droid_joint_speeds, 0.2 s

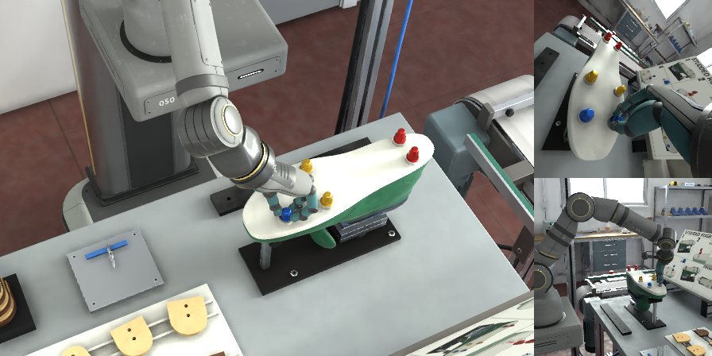R joints 17 26 5 91 40 59 -94, 524 0 193, 0 0 -100, 48 88 0, 8, tips 13 28 105, 20 46 105, 5 50 106. Torso joints 570. Base. Camera 1105 -370 1223, -51 29 -81, 44 90 5

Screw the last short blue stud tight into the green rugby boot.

[-0.45, -0.63, -0.26, 0.90, -0.01, -1.46, 1.71, 1.00, -0.001, 0.005, -0.004, 0.000, -0.008, -0.001, 0.000, 0.000, 0.000, 0.000, 0.000, 0.000, 0.00]
